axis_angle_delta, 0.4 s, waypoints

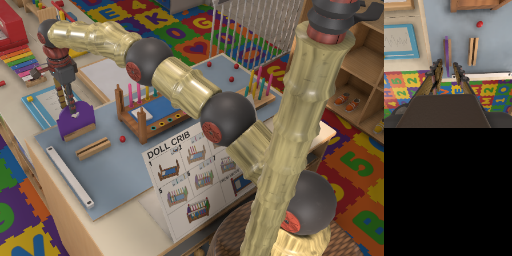R 837 234 152, 0 0 -100, -100 -10 0, 30. Base. Camera -199 460 1037, 58 -42 -70, -54 -84 5

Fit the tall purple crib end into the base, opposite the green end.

position: 0.0 -0.1 -1.2; rotation: 0.16 -0.99 0.01 0.1
